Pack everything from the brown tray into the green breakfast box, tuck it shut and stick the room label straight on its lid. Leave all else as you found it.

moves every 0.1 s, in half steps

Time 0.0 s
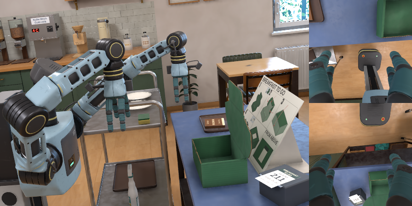C515 R460587537500600500505500600111t519434631i519566631m481566631r481434631e403564497 L514597632500600500496500400112t519566631i519434631m481434631r481566631e449578652

R498500501 L496500502
R498496501 L496496502
R498488501e503490501 L496490502e501492497
R498478501e503478501 L496480500e502480499
R496468502e502466499 L496468502e501468502
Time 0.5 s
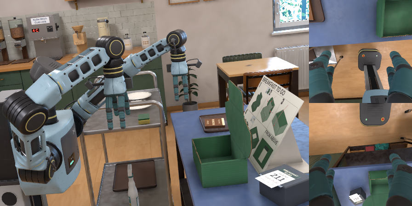C515 R461584537500600500505500600111t519434631i519566631m481566631r481434631e403562497 L514595632500600500496500400112t519566631i519434631m481434631r481566631e449576652

R496458502e503458501 L496456502e503460497
R496446502e502450504 L496446502e503456488
R498438501e503446507 L497438499e502454475
R498438501e503446505 L498440501e502452479
R498442501e503446503 L498442501e501450488
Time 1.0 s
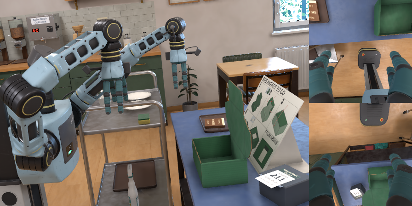C515 R460572537500600500504500600111t519434631i519566631m481566631r481434631e403551498 L514582632500600500496500400112t519566631i519434631m481434631r481566631e449566649

R498446501e503448501 L496446502e502450499
R496448502e503448501 L496448502e501450502
R496448502e503448501 L496448502e501450502
R496446502e503448501 L496448502e502450499
R498446501e503448501 L496446502e501450497
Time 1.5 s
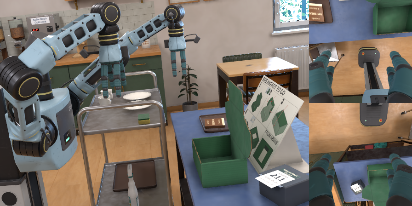C515 R460560537500600500504500600111t519434631i519566631m481566631r481434631e403539498 L514570632500600500496500400112t519566631i519434631m481434631r481566631e449554650

R498446501e503448501 L496446502e501450497
R498446501e501448502 L496446502e501450497
R498446501e501448502 L496448502e502450499
R496446502e501448502 L496448502e502452499
R496448502e503448501 L496450502e502452499
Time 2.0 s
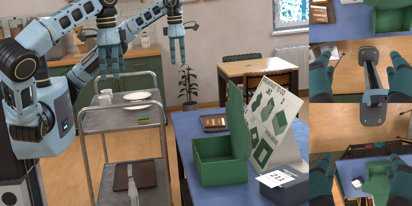C515 R460548537500600500505500600111t519434631i519566631m481566631r481434631e403527498 L514558632500600500496500400112t519566631i519434631m481434631r481566631e449542650

R496448502e503448501 L496448502e501452497
R498446501e503448501 L496446500e501450497
R498448501e503448501 L496446500e502450499
R498448501e503448501 L496448502e503450501
R496446502e503448501 L496448502e502450499
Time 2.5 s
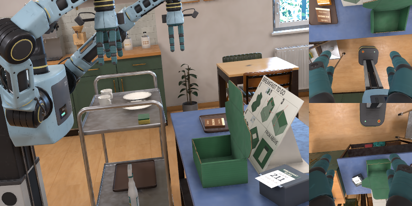C515 R460536537500600500505500600111t519434631i519566631m481566631r481434631e403515498 L514546632500600500496500400112t519566631i519434631m481434631r481566631e449529650

R496446502e503448501 L496448502e503452501
R496454502e501450497 L496454502e502452510
R498464501e500458496 L496466502e502456519
R498476501e501470497 L496478502e500470513
hold
